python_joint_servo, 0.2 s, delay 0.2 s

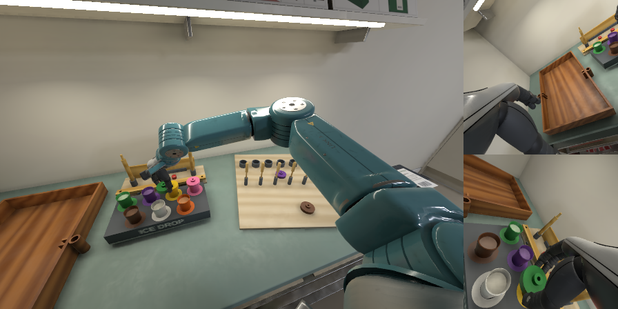R joints 112 31 -105 94 -113 58 -121, 615 -110 133, -1 0 -100, 97 22 -1, 44, tips 15 16 125, 24 75 125, 7 74 125. L joints 36 86 20 126 92 -99 35, 388 391 315, 0 0 -100, -100 0 0, 96, tips 15 12 123, 21 -106 124, 4 -106 125. Torso joints 231. Base. Head -38 33. Camera 170 -55 505, 66 -52 -54, -62 -79 0
right.servo_j([1.952, 0.548, -1.827, 1.642, -1.971, 1.015, -2.104])
right.gripper.move(0.044)
right.move_thumb(0.015, 0.016, 0.125)
right.move_index(0.024, 0.075, 0.125)
right.move_middle(0.007, 0.074, 0.125)
left.servo_j([0.636, 1.509, 0.347, 2.205, 1.606, -1.723, 0.618])
left.gripper.move(0.096)
left.move_thumb(0.015, 0.012, 0.123)
left.move_index(0.021, -0.106, 0.124)
left.move_middle(0.004, -0.106, 0.125)
torso.move(0.231)
base.move(0.000, 0.000, 0.000)
head.move(-0.664, 0.575)

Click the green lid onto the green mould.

right.servo_j([1.880, 0.210, -1.775, 1.176, -1.868, 0.962, -2.304])
right.gripper.move(0.029)
right.move_thumb(0.016, 0.027, 0.123)
right.move_index(0.024, 0.070, 0.124)
right.move_middle(0.006, 0.071, 0.124)
left.servo_j([0.636, 1.506, 0.348, 2.204, 1.605, -1.725, 0.618])
